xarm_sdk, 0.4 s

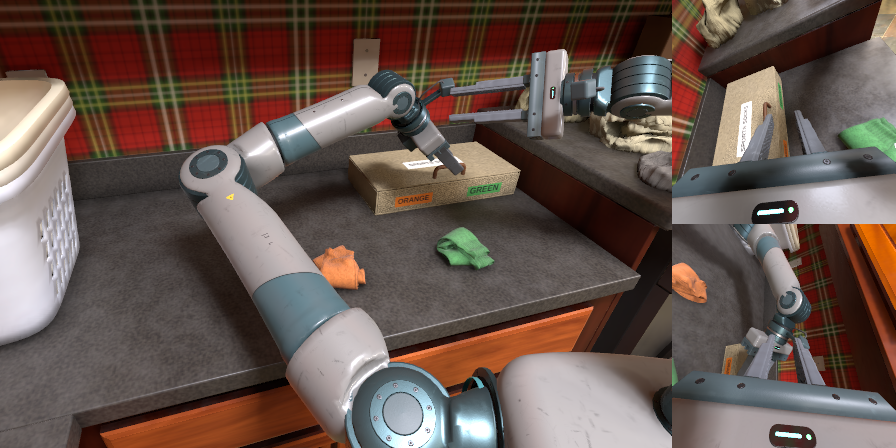R 570 150 305, 39 88 -27, 48 6 88, 34. L 689 120 144, 46 -58 -67, -88 -41 -26, 40. Base. Camera -167 284 524, 83 9 -55, 12 -99 2
right.set_servo_cartesian([570.2, 149.7, 304.8, 106.9, -23.6, 149.5])
right.set_gripper_position(228)
left.set_servo_cartesian([689.3, 120.1, 143.7, -159.0, -44.3, -80.2])
left.set_gripper_position(262)
base.move(0.0, 0.0, 0.0)

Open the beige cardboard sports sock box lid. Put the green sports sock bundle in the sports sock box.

right.set_servo_cartesian([612.7, 137.4, 273.1, 122.8, -18.2, 133.9])
left.set_servo_cartesian([689.4, 120.1, 144.0, -159.0, -44.3, -80.2])
base.move(0.0, -0.2, 0.0)
